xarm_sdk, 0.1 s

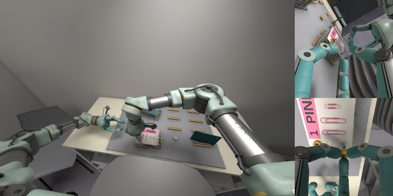R 367 110 102, 0 0 -100, -87 50 0, 11, tips 0 -14 132, 13 7 132, -11 7 132. L 427 221 109, 0 -100 0, 0 0 100, 25, tips 0 21 147, 18 -10 146, -18 -10 146. Base. Camera 109 16 630, 74 11 -67, 15 -99 0
right.set_servo_cartesian([367.2, 110.0, 101.6, 179.9, -0.4, -119.9])
right.set_gripper_position(68)
right.move_thumb(0.0, -13.5, 132.3)
right.move_index(12.7, 6.8, 132.1)
right.move_middle(-11.4, 6.5, 132.0)
left.set_servo_cartesian([426.7, 221.2, 108.7, 90.0, 0.2, 0.2])
left.set_gripper_position(149)
left.move_thumb(0.0, 20.5, 146.8)
left.move_index(17.7, -10.0, 146.3)
left.move_middle(-17.9, -10.2, 146.2)
base.move(0.0, 0.0, 0.0)

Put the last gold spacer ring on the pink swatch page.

right.set_servo_cartesian([367.3, 111.7, 101.4, 179.9, -0.1, -119.9])
right.set_gripper_position(0)
right.move_thumb(0.0, -11.6, 130.9)
right.move_index(9.6, 5.0, 130.0)
right.move_middle(-8.8, 5.2, 130.1)
left.set_servo_cartesian([426.7, 220.9, 108.8, 90.0, 0.2, 0.2])
left.move_thumb(0.0, 20.1, 146.7)
left.move_index(17.8, -9.9, 146.3)
left.move_middle(-18.1, -10.1, 146.2)
base.move(0.1, 0.0, 0.0)
